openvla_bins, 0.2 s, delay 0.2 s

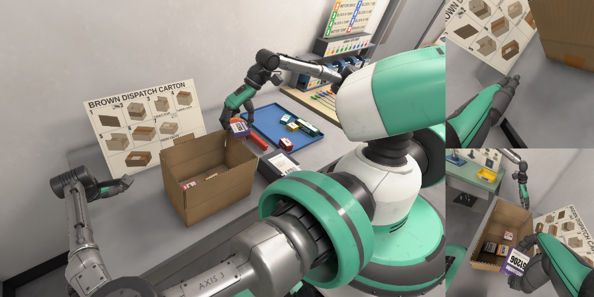R 54 -73 755, 10 81 58, -96 23 -16, 53, tips 15 12 124, 24 80 126, 7 80 125, -10 42 56, -22 42 51. L -332 191 668, -3 88 47, 22 47 -86, 30, tips 55 -104 74, 27 -144 97, 5 -153 102, -17 -145 97, -39 -123 85. Base. Camera 692, 7 -74 -66

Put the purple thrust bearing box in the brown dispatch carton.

100 152 100 129 115 114 100 128 128 128 128 128 128 128 128 128 128 128 128 128 128 128 128 128 128 128 128 128 79 128 128 128 128 128 128 128 128 128 128 128 128 128 128 128 128 128 128
